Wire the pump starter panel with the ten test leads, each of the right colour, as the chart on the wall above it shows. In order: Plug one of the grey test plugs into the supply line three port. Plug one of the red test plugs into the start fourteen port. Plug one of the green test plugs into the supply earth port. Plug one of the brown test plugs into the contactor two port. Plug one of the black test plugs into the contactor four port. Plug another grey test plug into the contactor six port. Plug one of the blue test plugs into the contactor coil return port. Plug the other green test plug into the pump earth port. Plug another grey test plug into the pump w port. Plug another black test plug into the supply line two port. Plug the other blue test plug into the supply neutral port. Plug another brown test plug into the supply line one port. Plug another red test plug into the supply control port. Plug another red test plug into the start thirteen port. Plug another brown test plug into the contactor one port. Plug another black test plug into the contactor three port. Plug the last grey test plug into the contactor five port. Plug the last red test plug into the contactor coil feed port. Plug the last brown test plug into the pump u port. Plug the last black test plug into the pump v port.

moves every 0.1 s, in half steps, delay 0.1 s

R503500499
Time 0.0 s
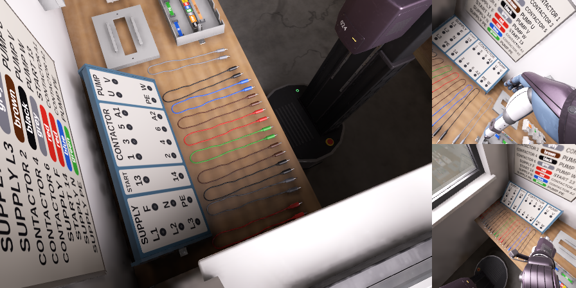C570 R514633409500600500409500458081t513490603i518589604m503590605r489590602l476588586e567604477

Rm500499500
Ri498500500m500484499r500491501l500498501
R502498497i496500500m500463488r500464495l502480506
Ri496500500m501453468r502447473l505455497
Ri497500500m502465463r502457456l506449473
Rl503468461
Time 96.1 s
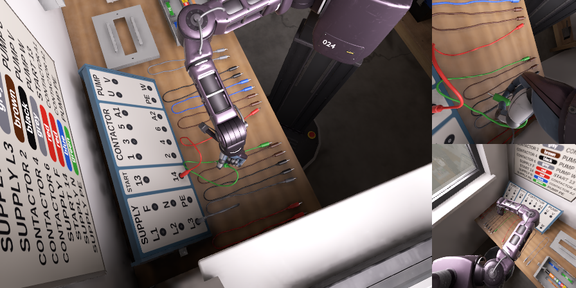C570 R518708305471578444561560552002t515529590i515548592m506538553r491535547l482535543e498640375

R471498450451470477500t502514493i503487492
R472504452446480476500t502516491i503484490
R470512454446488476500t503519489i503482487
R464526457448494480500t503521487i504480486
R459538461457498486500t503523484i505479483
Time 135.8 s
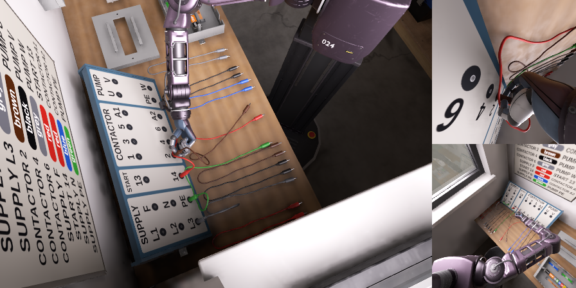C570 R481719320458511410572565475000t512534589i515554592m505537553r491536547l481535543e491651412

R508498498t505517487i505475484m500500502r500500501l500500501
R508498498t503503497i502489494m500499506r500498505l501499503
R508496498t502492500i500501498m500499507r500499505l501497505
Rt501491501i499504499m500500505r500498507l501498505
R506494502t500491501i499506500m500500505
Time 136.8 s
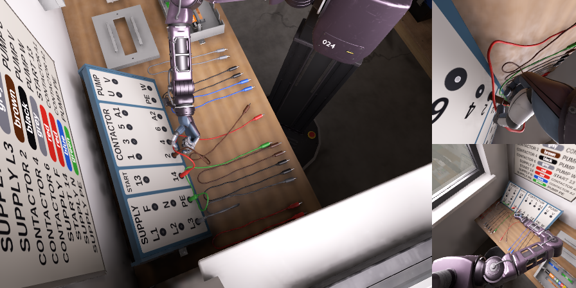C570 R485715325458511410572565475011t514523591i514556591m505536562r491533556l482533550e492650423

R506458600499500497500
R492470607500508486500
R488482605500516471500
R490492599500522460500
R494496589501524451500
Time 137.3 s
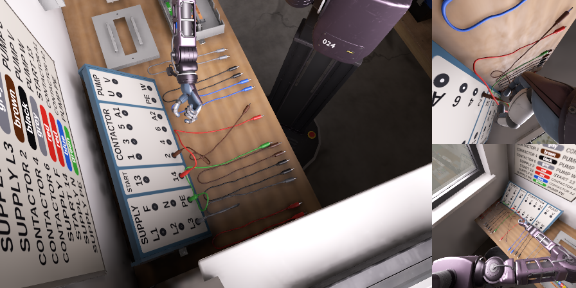C570 R485707350453517413577556469011t514523591i514556591m505536562r491533556l482533550e497639444

R499498578505524446500
R503500572508524445500
R507500565510522444500
R512500561513522444500
R517502554516522443500
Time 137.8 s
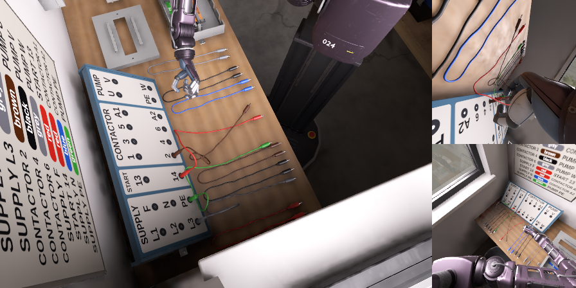C570 R485707369451545425587520455011t514523591i514556591m505536562r491533556l482533550e502630452

R522504550520522444500
R527504546522520445500e506470502
R529502543525520447500e506468499
R532502538529520449500e501470491
R536504536531520449500e497468483
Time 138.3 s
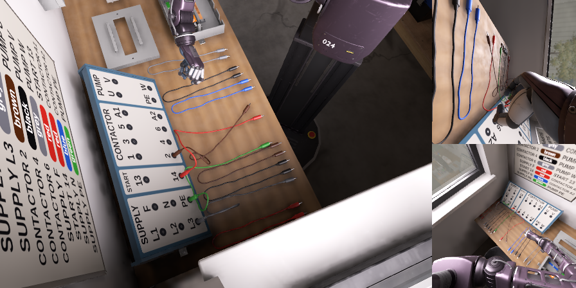C570 R491709383467576444579490440011t514523591i514556591m505536562r491533556l482533550e504622453

R540506531533522450500e495470482
R541506529534522453500
R543506526537524455500
R544508524538524458500
R548510522538526458500
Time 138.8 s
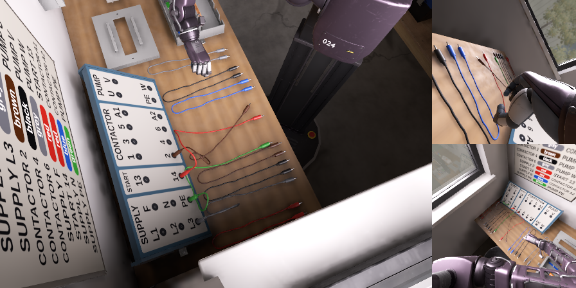C570 R500711391492595471562482424011t514523591i514556591m505536562r491533556l482533550e503616449

R549512520539526459500
R551512517539528459500
R552514515540528462500
R552516515539530463500
R552520513538530465500
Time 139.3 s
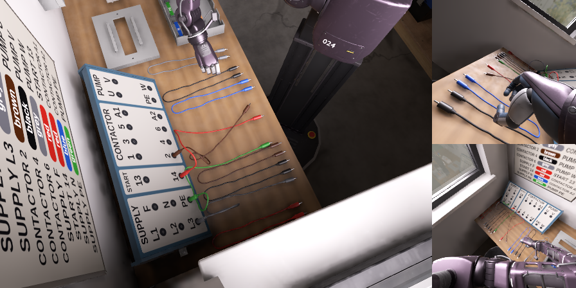C570 R513714397524597502537493407011t514523591i514556591m505536562r491533556l482533550e500613441

R548530510534528470500
R543536507528524475500
R528526504517514485500
R512510501506506494500
R503500499
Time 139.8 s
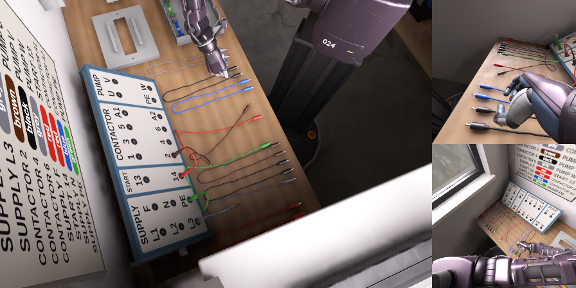C570 R525721400548585519517512402011t514523591i514556591m505536562r491533556l482533550e496619435

hold
hold
R519524508509506501500
R538548518518512502500
R543560521518510502500
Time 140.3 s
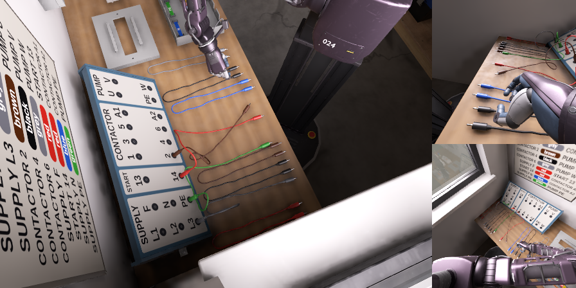C570 R526722401548585519515514402011t514523591i514556591m505536562r491533556l482533550e496620435

R534554518511506502500
R522546510
R512538503t500501500
R504522498t500505498i501495498m500500499r500500499
R503510495t500503500i500497500m500501500
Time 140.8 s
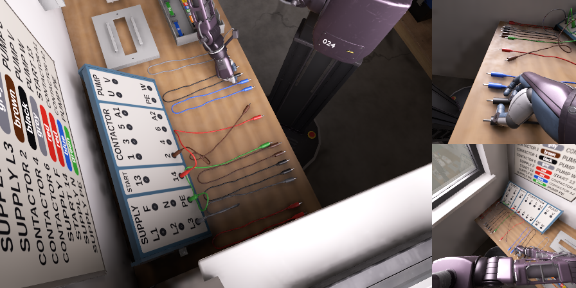C570 R533736405549584524509522403010t514523591i514556591m505536562r491533556l482533550e495634438

R502504494t501506497i501493497m500500499l500500499
Rt500500501i500500501m500500501l501500500
Rt500506498i501494498m500500499r500501499l501500499
R501500498t501512494i502488494m500500497r500500498l501500498
Rt503520488i504481488r500500497
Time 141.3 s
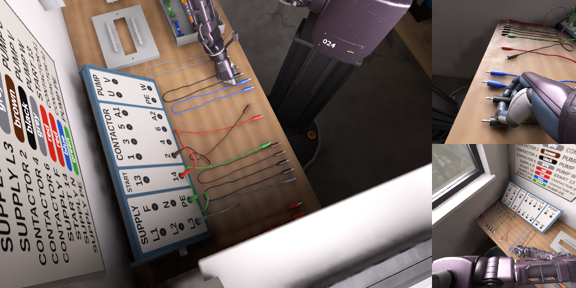C570 R533737404549584524509522403003t514528590i515551590m505537561r491534554l482533549e495635438

Rt503518490i504482489m500500497l500500498
Rt502513493i503486492m500500497r500500498l500500498
Rt501509496i502490495r500500498
Rt500510495i502489495m500500497r500500498l500501498
Rr500500498
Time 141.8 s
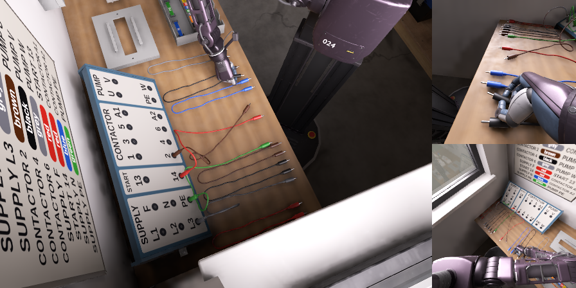C570 R533737404549584524509522403001t516530590i515550591m505537557r492533551l482533546e495635438

Rt500511494i502488494m500500498r500501498l500501498
hold
Rt501512494m500501498r500501498l500501499
hold
hold
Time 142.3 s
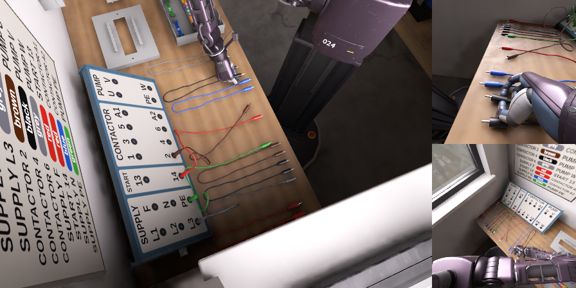C570 R533737404549584524509522403001t514529590i520549592m505537554r492534548l482534544e495635438

hold
hold
R501502498
hold
hold
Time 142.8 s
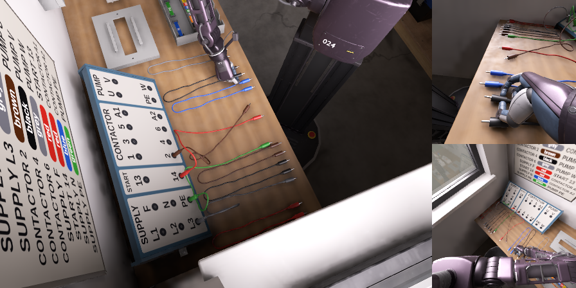C570 R533737404549584524510522403001t514529591i520549592m505538553r492534548l482535543e495635438

Rt503515491i498486491r500501499
Rt503518489i498483489
Rt504520487i500481487
Rt504522485i503479484r500501500
Rt505523483i504477482
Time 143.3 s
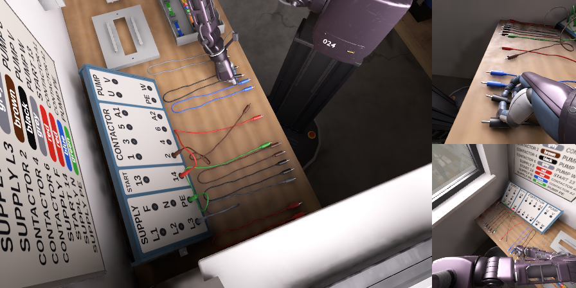C570 R533737404549584524510522403001t513530590i516549592m505538553r492535547l482535543e495635438

Rt505525482i505476481
hold
Ri505476480
R496494499
R487470501
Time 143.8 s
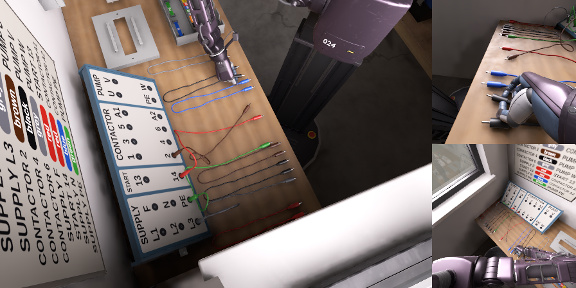C570 R534737404549584524510522403001t513530591i516549592m505538553r492536547l482535543e495635438

R481446500501494506500
R474442500500476514500t505521486i505479485m500500499r499501499l500501499
R472452498499458523500t504518489i504482488
R471462497498448528500t504518488i504481487
R469468496498444528500t502514492i503485491
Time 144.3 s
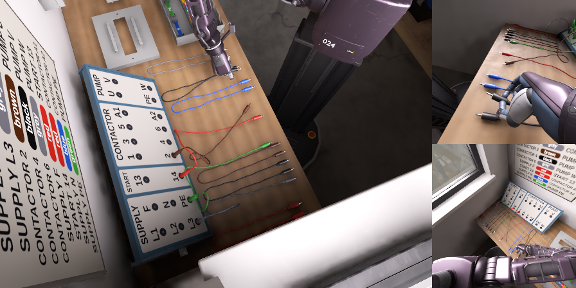C570 R528727405537588530522523405001t514530591i515549593m505538552r491537546l481536543e494621432

R471472497498444525500t502513493i503486492
R472476496498444525500
R473480494497444522500m500500501
R471480493496442521500
R471482493497442519500
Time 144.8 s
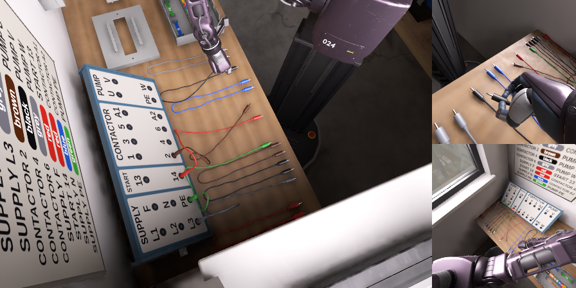C570 R518720404496593536561531427001t514529591i515549593m505538552r491537546l481536542e496607414

R471482493495442518500
R471484493496442517500
R471484490495442516500
R472484488496440514500
R472484488494440513500
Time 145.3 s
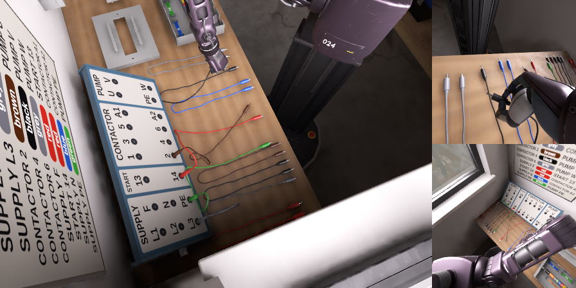C570 R510716402469592525583538459001t514529591i515549593m505538553r491537546l481536542e498601405

R471486486493440510500
R469486485491440506500
R469486482491440503500
R468486479489440502500
R467486474486442500500
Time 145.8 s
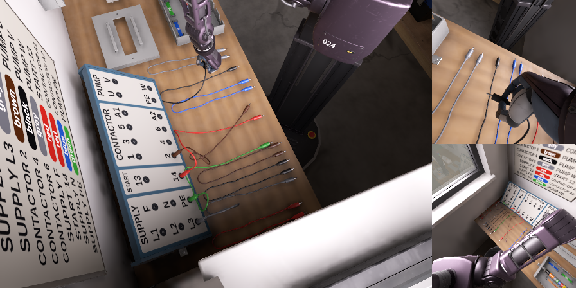C570 R501712397457590495590544507001t514529591i515549593m505538553r491537546l481536542e501596403

R468486469482442498500
R468486465479444496500
R467488459476446493500
R468488450469450489500
R470490444463454487500t501514492i503486491
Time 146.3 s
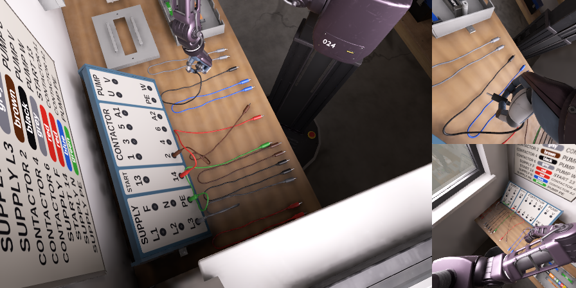C570 R494709388468588464580545539001t514529591i515549593m505538553r491537546l481536542e500598416

R474492437457462486500t501515491
R479494431451468487500t502517490i504484489
R486496424447476489500t503519488i504482487r500500501
R489498419443484491500t504521486i505480484
R492502413443492496500t504522485i505479483
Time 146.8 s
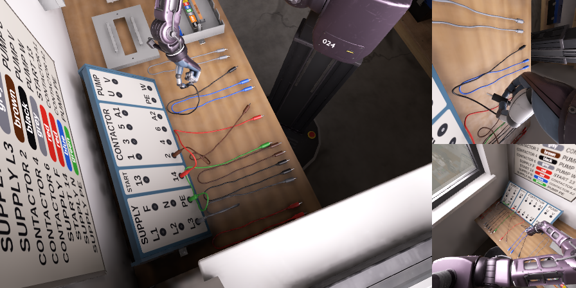C570 R488706371495569428572553545001t513530591i515549593m505538553r491537546l481536542e496618435

R496506408442496497500t504521486i505480485
R500512402444500501500t504523483i505478482
R501518397452502504500t504525481i506476479
R496526397469504503500
R489532404486502503500
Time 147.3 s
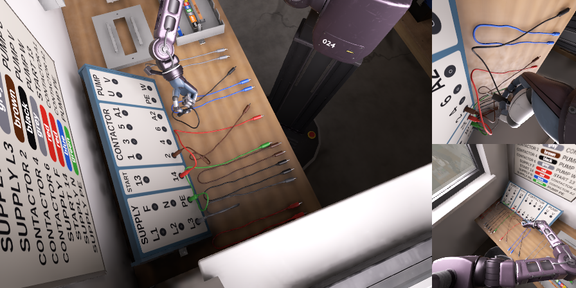C570 R487707347499529404572567519001t513530591i515549593m505538553r491537547l481536542e495646438

R482536426t505525481
R479534452
R487522480500502500500
hold
Rt505521486i505478484m500500499r500500499
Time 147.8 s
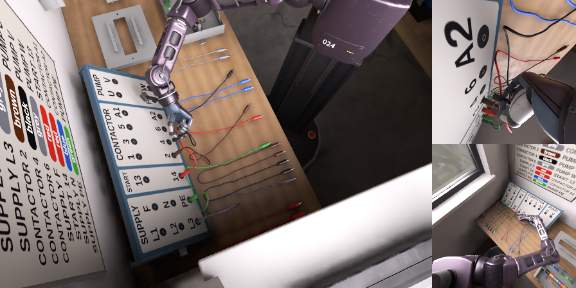C570 R483715331498522403571569514000t513530591i515549593m505538553r491537547l481536542e498667426

R502498501t504517489i504482488m500501498r500500498l500500499
Rt503514492i503486491m500501499r500500499
hold
Rm500500501l501500501
hold
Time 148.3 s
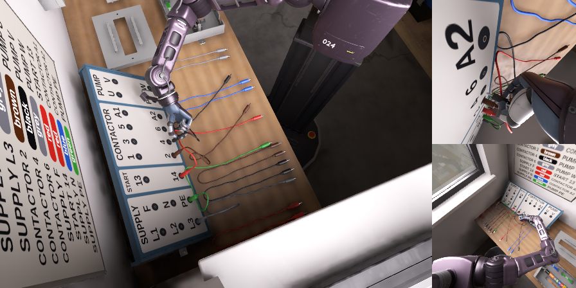C570 R483715332498522403571569514001t514530591i515549593m505539551r491537546l481536541e498666426

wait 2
R502500501
R499504502506504499500
R499506502
R498504499504504501500
R498504499
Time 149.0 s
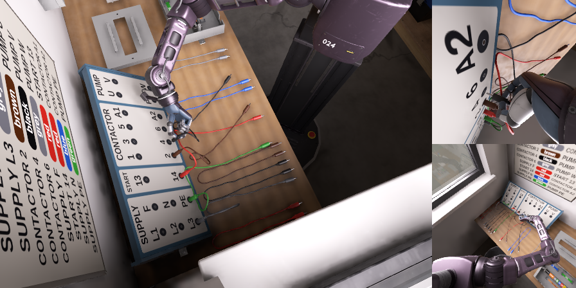C570 R482716332496525403572568515002t514530591i515549593m505538552r491537546l482536542e497666426

R498502499
R498502499
R499502497
R499504497
R497504498t503516491i503484490
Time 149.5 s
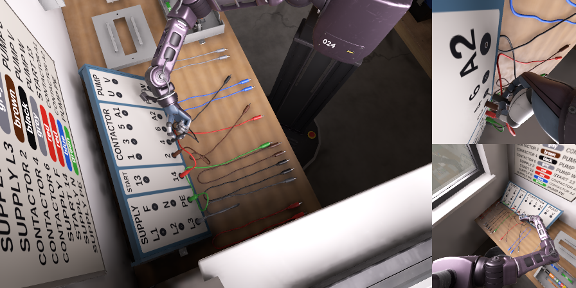C570 R482717332495525403572568514002t513530591i515549593m505538552r491537546l482536542e497667425

R501500498t504519488i504481487
Rt504520488i504480486
R501500498i504480486
hold
hold
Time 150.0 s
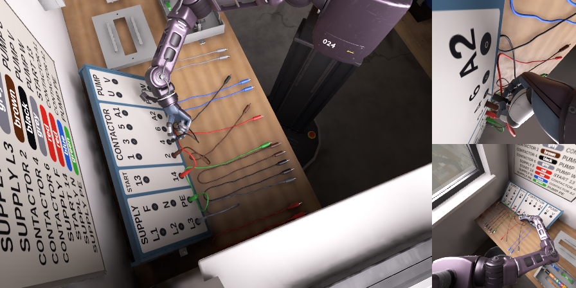C570 R482717332495525403572568514001t513530591i516549593m505538552r491537546l482536542e497667425

hold
Rt505522485i505478483
R503496499499498497500t506524483i506477481
R506494499t506526480i506475478
R507496497499498497500t505523484i505478482
R508498496499498497500t503519488i504481487m500500499l500500499
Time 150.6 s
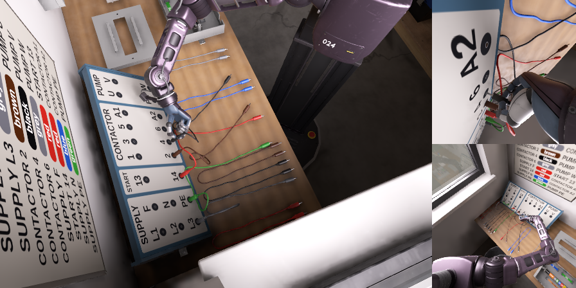C570 R482716332497525403573567515001t514530591i515549593m505538552r491537546l482536542e497667425

R505500496t503514492i503485491
R501502498
R498502499m500500501l500500501
R498502499
R498502499
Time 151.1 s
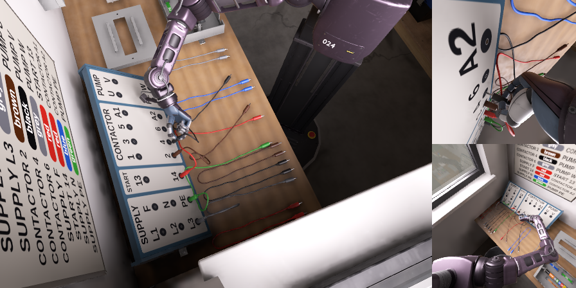C570 R482717331498525403573566515001t514530591i515549593m505538551r491537546l481536542e498667424

R497504498t502515491i503484490
R497506498t503518489i504482488
R501500498t504521486i505479484m500499500r500500501
hold
hold
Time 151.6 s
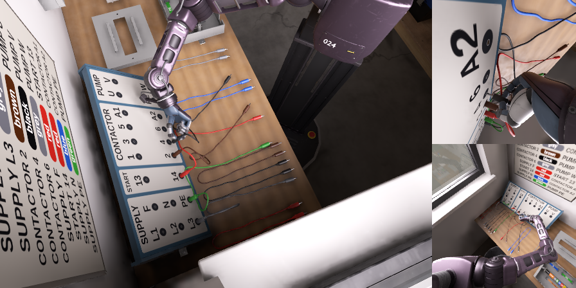C570 R482717331498525403573566515001t513530591i515549593m505538552r491537547l481536542e498668424

hold
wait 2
Rt504518489i504482488r500500499
R503498499t504517490i504483489
R506496502499502502500t504519488i505481486
R504494505496500502500t503517489i504482488
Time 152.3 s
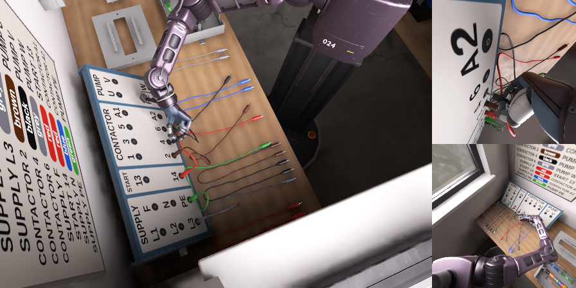C570 R482717331498525403573566515001t514530591i515549593m505538552r491537547l481536543e498668424

R500494507495498504500t502514492i503486491
R497496508492496504500
R497500505
R499502502
R498502499
